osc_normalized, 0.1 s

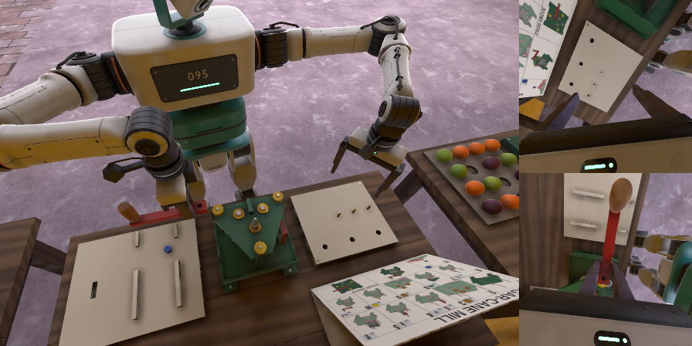R 383 -109 245, 0 0 -100, -100 10 0, 27. L 426 371 189, 0 0 -100, -85 -53 0, 128. Base. Camera 688 -46 760, -54 22 -81, 35 94 2

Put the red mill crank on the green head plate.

[0.086, 0.102, 0.075, 0.000, 0.000, 0.000, 1.00, 0.000, 0.000, 0.000, 0.000, 0.000, 0.000, -1.00, 0.000, 0.000, 0.000]
